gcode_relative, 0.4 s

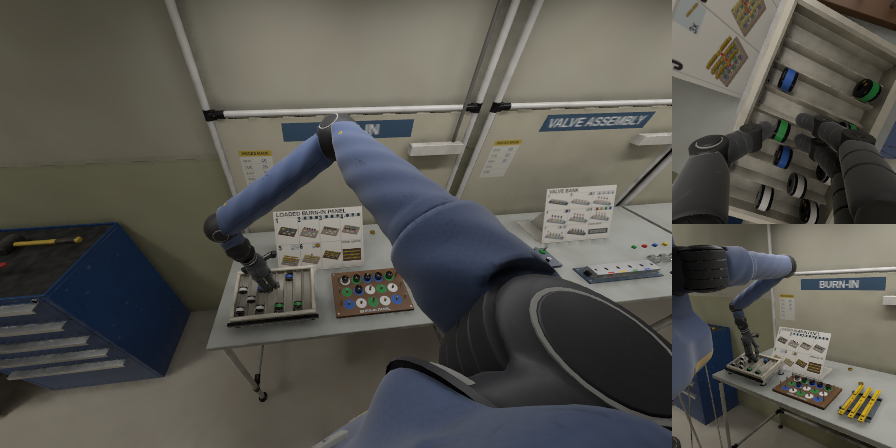R 742 -172 114, 7 -27 -96, -98 17 -12, 28, tips 0 -26 177, 15 24 178, -15 25 178. Base. Camera 128 -56 889, 62 -45 -64, -59 -81 0

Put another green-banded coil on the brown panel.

G91 G1 X3.3 Y-0.4 Z-3.6 A0.0 B0.0 C0.0 S28.5
